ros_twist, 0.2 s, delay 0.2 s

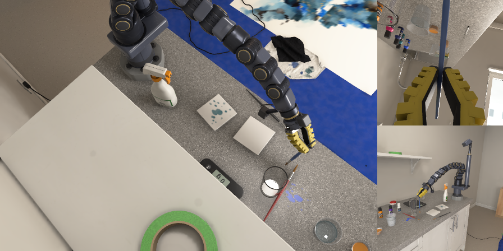R 654 52 215, 73 -15 -66, 7 99 -14, 0. Camera 703 -276 1046, -35 18 -92, 71 70 -13

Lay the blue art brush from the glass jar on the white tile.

twist: {linear: {x: -0.088, y: 0.043, z: -0.019}, angular: {x: -0.67, y: 0.44, z: 0.99}}
gripper: {position: 0.000}
